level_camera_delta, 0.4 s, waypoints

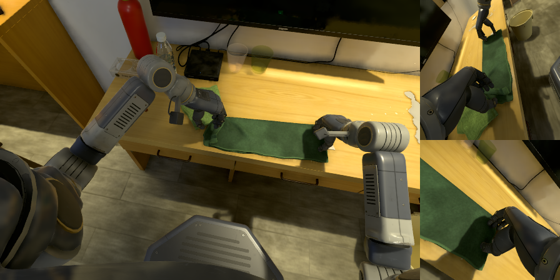R 351 587 342, 1 100 1, 6 -1 100, 46, tips 15 16 125, 21 77 125, 4 77 125, -12 78 122, -28 80 110. L -3 531 360, 0 100 -1, -98 0 -19, 25, tips 15 -27 124, 21 -67 125, 4 -67 125, -12 -67 122, -28 -69 109. Camera 1104, 0 87 50, 100 0 0

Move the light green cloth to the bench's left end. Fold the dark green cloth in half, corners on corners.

R545505493500500500501t500500500i500500500m500501500r500500500l500500500 L528506490500504500502t500501500i500500500m500499500r500499500l500498500
